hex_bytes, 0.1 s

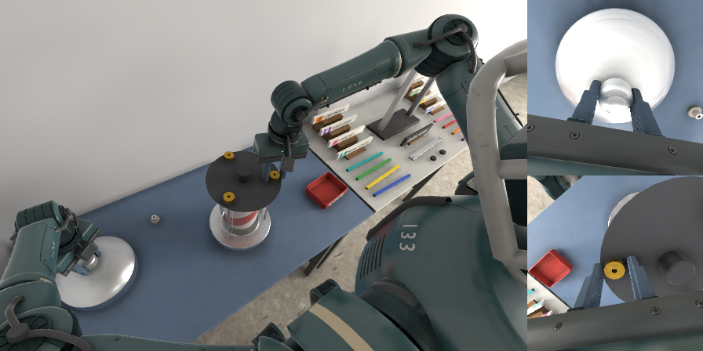R 81 483 402, 0 100 0, -97 0 -26, 33. L -360 678 239, 0 100 0, 27 0 96, 39. Base. Camera 766, 9 77 63, 99 -11 0

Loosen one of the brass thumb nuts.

8008008007FE8008C8CEE800800800800800800BC0800800800
